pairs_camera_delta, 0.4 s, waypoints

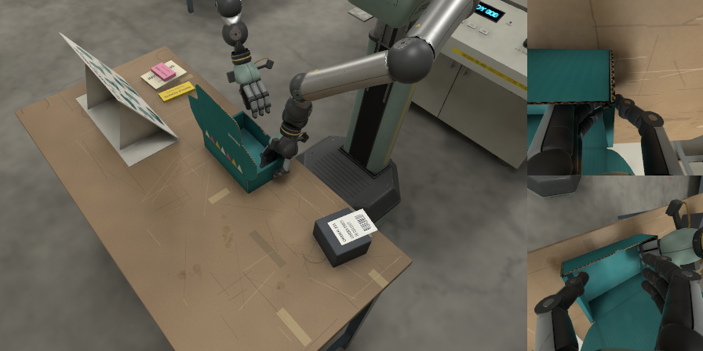R -30 -216 1316, 23 87 43, 43 31 -85, 79, tips 0 -49 145, 23 47 147, 0 48 147, -23 48 147. L 34 -9 1293, -28 78 56, 57 61 -56, 5, tips 0 4 144, 23 -21 145, 0 -19 145, -23 -18 147. Base. Camera 1053, 1 -61 -79

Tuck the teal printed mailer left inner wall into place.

R: position x=-76 y=-44 z=+43 rotation rx=+12.8 ry=-4.7 rz=+4.9 grip=-1 thumb thumb_x=+0 thumb_y=+0 thumb_z=+0 index index_x=+0 index_y=+0 index_z=+0 middle middle_x=+0 middle_y=+0 middle_z=+0 ring ring_x=+0 ring_y=+0 ring_z=+0 | L: position x=+7 y=-1 z=+1 rotation rx=+0.2 ry=+0.1 rz=+0.1 grip=-5 thumb thumb_x=+0 thumb_y=-7 thumb_z=-3 index index_x=+0 index_y=+6 index_z=-2 middle middle_x=+0 middle_y=+6 middle_z=-2 ring ring_x=+0 ring_y=+4 ring_z=-1 | base forward=+0 left=+0 turn_left=-0.1
